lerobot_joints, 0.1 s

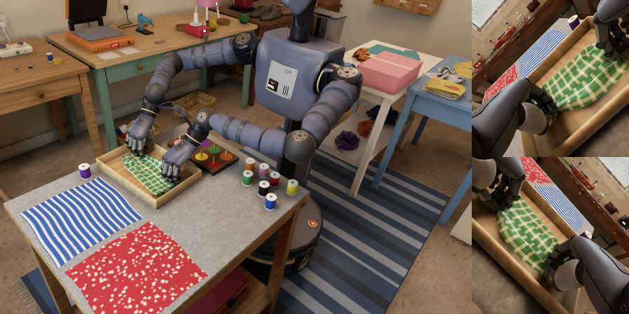R joints 58 54 -65 104 52 -56 31, 590 -218 797, 7 3 -100, 94 34 8, 0, tips 17 46 119, 21 60 124, 4 57 123, -12 58 122, -27 60 109. L joints 75 13 -89 90 35 -76 78, 589 -48 797, 8 -1 -100, -99 10 -9, 0, tips 17 -45 120, 21 -59 124, 4 -58 123, -12 -58 122, -28 -60 109. Torso joints 573. Base. Camera 1101 669 1525, -61 -53 -59, -69 72 7
{"right_j1.pos": 58.4, "right_j2.pos": 53.8, "right_j3.pos": -65.4, "right_j4.pos": 103.6, "right_j5.pos": 52.1, "right_j6.pos": -55.7, "right_j7.pos": 31.3, "right_grip.pos": 0, "right_thumb_x.pos": 16.7, "right_thumb_y.pos": 46.4, "right_thumb_z.pos": 119.3, "right_index_x.pos": 21.3, "right_index_y.pos": 59.5, "right_index_z.pos": 123.8, "right_middle_x.pos": 4.4, "right_middle_y.pos": 56.8, "right_middle_z.pos": 123.2, "right_ring_x.pos": -12.2, "right_ring_y.pos": 57.9, "right_ring_z.pos": 121.7, "right_little_x.pos": -27.5, "right_little_y.pos": 59.9, "right_little_z.pos": 109.2, "left_j1.pos": 75.5, "left_j2.pos": 12.8, "left_j3.pos": -88.7, "left_j4.pos": 90.3, "left_j5.pos": 35.2, "left_j6.pos": -76.1, "left_j7.pos": 77.5, "left_grip.pos": 0, "left_thumb_x.pos": 17.1, "left_thumb_y.pos": -44.7, "left_thumb_z.pos": 119.9, "left_index_x.pos": 20.6, "left_index_y.pos": -58.9, "left_index_z.pos": 124.0, "left_middle_x.pos": 4.1, "left_middle_y.pos": -58.3, "left_middle_z.pos": 123.5, "left_ring_x.pos": -12.1, "left_ring_y.pos": -57.8, "left_ring_z.pos": 121.7, "left_little_x.pos": -27.7, "left_little_y.pos": -59.9, "left_little_z.pos": 109.4, "t1.pos": 572.7, "forward.pos": 0.0, "left.pos": 0.0, "turn_left.pos": 0.0}

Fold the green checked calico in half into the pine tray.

{"right_j1.pos": 57.1, "right_j2.pos": 54.9, "right_j3.pos": -65.1, "right_j4.pos": 104.7, "right_j5.pos": 50.5, "right_j6.pos": -53.7, "right_j7.pos": 32.3, "right_grip.pos": 0, "right_thumb_x.pos": 17.6, "right_thumb_y.pos": 53.9, "right_thumb_z.pos": 116.8, "right_index_x.pos": 20.2, "right_index_y.pos": 50.9, "right_index_z.pos": 121.7, "right_middle_x.pos": 4.4, "right_middle_y.pos": 55.5, "right_middle_z.pos": 123.0, "right_ring_x.pos": -12.2, "right_ring_y.pos": 56.2, "right_ring_z.pos": 121.7, "right_little_x.pos": -27.5, "right_little_y.pos": 58.2, "right_little_z.pos": 109.2, "left_j1.pos": 74.6, "left_j2.pos": 13.1, "left_j3.pos": -89.4, "left_j4.pos": 91.6, "left_j5.pos": 32.8, "left_j6.pos": -76.6, "left_j7.pos": 78.8, "left_grip.pos": 0, "left_thumb_x.pos": 17.1, "left_thumb_y.pos": -52.6, "left_thumb_z.pos": 116.8, "left_index_x.pos": 20.5, "left_index_y.pos": -49.4, "left_index_z.pos": 121.4, "left_middle_x.pos": 4.1, "left_middle_y.pos": -55.5, "left_middle_z.pos": 122.5, "left_ring_x.pos": -12.1, "left_ring_y.pos": -55.8, "left_ring_z.pos": 121.7, "left_little_x.pos": -27.7, "left_little_y.pos": -58.0, "left_little_z.pos": 109.4, "t1.pos": 573.1, "forward.pos": 0.0, "left.pos": 0.0, "turn_left.pos": 0.0}
